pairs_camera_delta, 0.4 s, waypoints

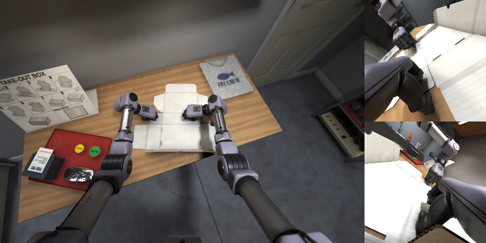R 27 -14 862, -35 32 88, -94 -16 -31, 3, tips 19 24 107, 22 42 64, 5 44 74, -11 40 66, -27 37 60. L -184 -8 874, 5 36 93, -100 5 3, 9, tips 16 -19 107, 22 -42 64, 5 -44 74, -11 -40 67, -27 -37 60. Base. Head 0 69. Camera 809, 0 -36 -93

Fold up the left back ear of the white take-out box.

R: position x=+0 y=+12 z=+9 rotation rx=-0.3 ry=-2.5 rz=+0.1 grip=+6 thumb thumb_x=-4 thumb_y=-6 thumb_z=+1 index index_x=+0 index_y=+0 index_z=+0 middle middle_x=+0 middle_y=+0 middle_z=+0 ring ring_x=+0 ring_y=+0 ring_z=+0 little little_x=+0 little_y=+0 little_z=+1 | L: position x=+22 y=+3 z=+3 rotation rx=+0.0 ry=+0.2 rz=-0.1 grip=+1 thumb thumb_x=-1 thumb_y=+1 thumb_z=+0 index index_x=+0 index_y=+0 index_z=+1 middle middle_x=+0 middle_y=+0 middle_z=+0 ring ring_x=+0 ring_y=+0 ring_z=+0 little little_x=+0 little_y=+0 little_z=+0 | base forward=+0 left=+0 turn_left=+0.0 | head pan=+0.1 tilt=+0.0
